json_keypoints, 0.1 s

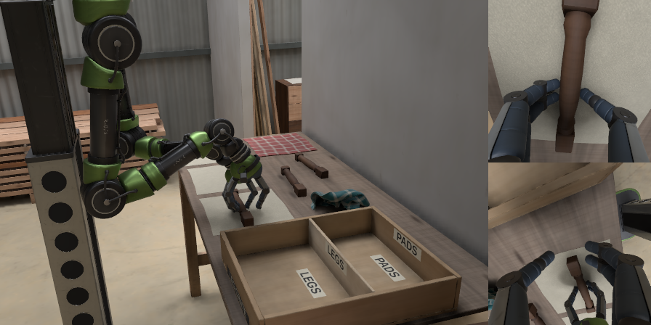R 397 -192 113, 0 0 -100, -96 26 0, 46, tips 0 -32 146, 12 31 146, -12 31 146. L 420 -6 21, 0 0 -100, 100 -3 0, 29, tips 0 24 145, 12 -23 147, -12 -23 147. Base. Camera 100 -1339 685, 23 91 -35, 96 -26 -4
{"right": {"points": [397.3, -191.7, 233.1, 429.1, -200.3, 113.2, 365.9, -183.1, 113.1], "thumb": [0.0, -31.7, 145.5], "index": [11.5, 30.9, 146.3], "middle": [-11.5, 31.0, 146.3]}, "left": {"points": [419.5, -5.9, 141.0, 444.1, -6.5, 21.0, 395.0, -5.2, 21.0], "thumb": [0.0, 23.6, 144.9], "index": [11.5, -22.5, 146.6], "middle": [-11.5, -22.7, 146.6]}, "base": [0.0, 0.0, 0.000]}

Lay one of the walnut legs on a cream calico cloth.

{"right": {"points": [397.0, -191.5, 233.2, 429.1, -200.3, 113.3, 365.5, -183.0, 113.2], "thumb": [0.0, -31.6, 144.9], "index": [11.5, 31.1, 146.3], "middle": [-11.5, 31.1, 146.3]}, "left": {"points": [419.4, -5.9, 141.2, 448.1, -6.6, 21.3, 390.9, -5.1, 21.2], "thumb": [0.0, 28.5, 144.9], "index": [11.5, -28.1, 146.6], "middle": [-11.5, -28.3, 146.6]}, "base": [0.0, -0.1, 0.000]}
